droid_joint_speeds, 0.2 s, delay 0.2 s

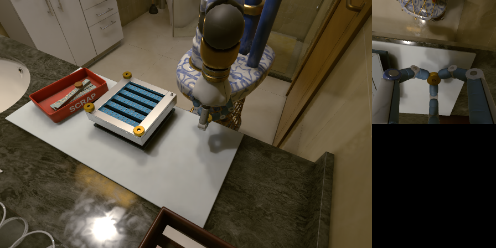R joints -35 13 -1 111 0 55 -45, 392 232 56, 1 1 -100, 18 98 1, 21, tips 0 -19 132, 16 8 132, -16 9 132. Torso joints 400. Camera 722 414 481, -51 -39 -77, -65 76 4

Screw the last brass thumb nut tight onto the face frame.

[0.44, -0.24, 0.10, 0.06, 0.01, 0.21, -2.44, 0.96, 0.000, 0.000, 0.000, 0.000, 0.000, 0.000, 0.000, 0.000, 0.000, 0.000]
